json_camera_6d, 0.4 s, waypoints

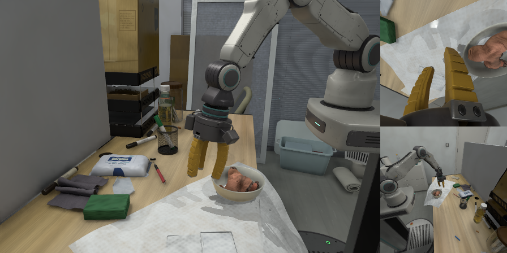R 32 116 669, -18 95 24, 76 -3 65, 47. Camera 425, 2 -95 -32
{"arm": {"position": [0.032, 0.116, 0.669], "rotation": [-0.626, -0.300, 0.720, 0.760, -0.026, 0.649], "gripper": 0.047}}

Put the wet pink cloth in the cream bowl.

{"arm": {"position": [0.008, 0.178, 0.677], "rotation": [-0.439, -0.297, 0.848, 0.874, 0.079, 0.480], "gripper": 0.046}}
